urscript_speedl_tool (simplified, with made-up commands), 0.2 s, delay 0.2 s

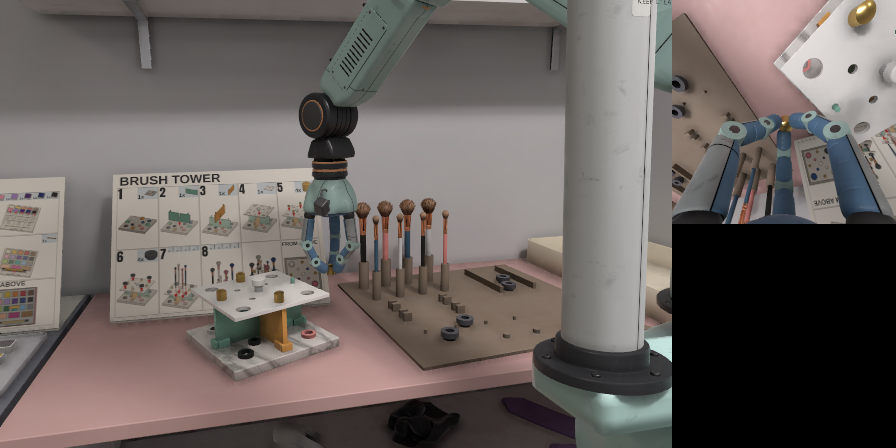R -11 245 848, 1 100 -1, -79 1 62, 10, tips 0 -12 146, 13 8 146, -11 6 147. Base. Camera 369, 0 20 98, 100 2 0

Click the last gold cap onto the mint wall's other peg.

speedl(in_tool([0.064, 0.081, -0.020, 0.02, -0.02, -0.11]), a=5)
rq_move(255)
set_thumb([0.000, 0.000, 0.000])
set_index([0.000, 0.000, 0.000])
set_middle([0.000, 0.000, 0.000])
set_base([0.000, 0.000, 0.00])
